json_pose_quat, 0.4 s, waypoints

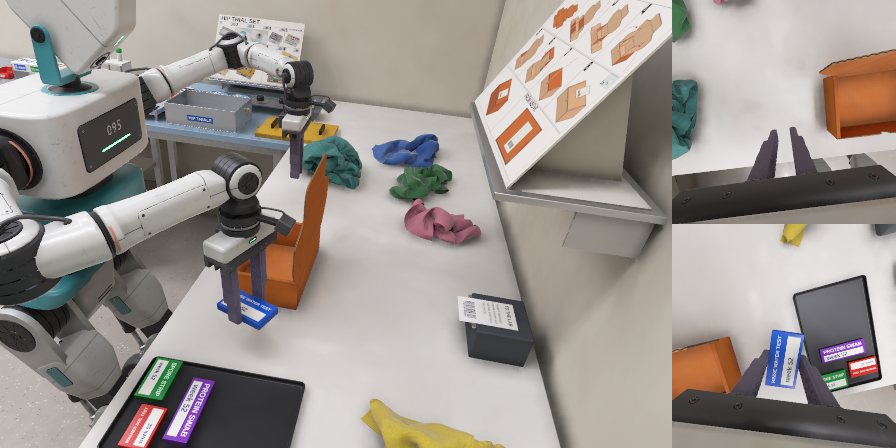R 501 -221 121, 4 -2 -100, -39 -92 0, 54. L 470 281 157, 1 1 -100, 0 -100 -1, 22. Base. Camera 717 -814 695, -10 84 -53, 98 16 8
{"right": {"position": [0.501, -0.221, 0.121], "rotation": [0.004, 0.980, -0.196, 0.023], "gripper": 0.054}, "left": {"position": [0.470, 0.281, 0.157], "rotation": [0.007, -1.000, 0.001, -0.005], "gripper": 0.022}, "base": [0.000, 0.000, 0.000]}

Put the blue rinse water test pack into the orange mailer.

{"right": {"position": [0.475, -0.124, 0.141], "rotation": [0.006, 0.991, -0.132, 0.020], "gripper": 0.052}, "left": {"position": [0.471, 0.281, 0.157]}}
